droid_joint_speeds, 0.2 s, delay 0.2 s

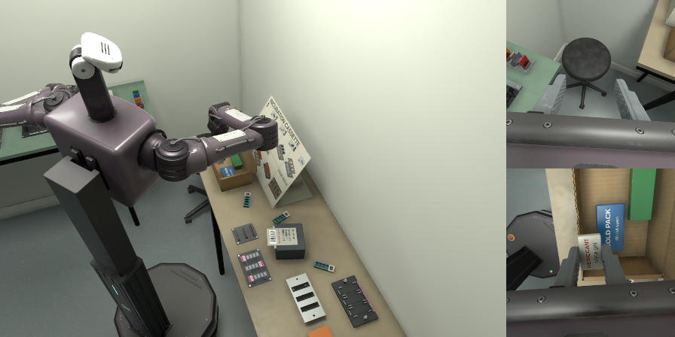R joints 82 33 -106 99 -63 -11 -77, 456 -88 1002, 8 11 -99, 79 -62 0, 27. L joints 106 124 -124 126 -31 1 -116, 409 400 1123, 72 -26 -64, -34 -94 1, 61. Torso joints 921. Base. Camera -469 -805 2236, 57 34 -75, 51 -86 0

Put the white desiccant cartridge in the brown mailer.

[-0.03, -0.51, 0.04, -0.66, -0.05, 0.18, -0.07, 0.81, 0.00, 0.01, 0.00, 0.02, 0.00, -0.01, 0.00, 0.44, 0.000, 0.000, 0.000, 0.00]
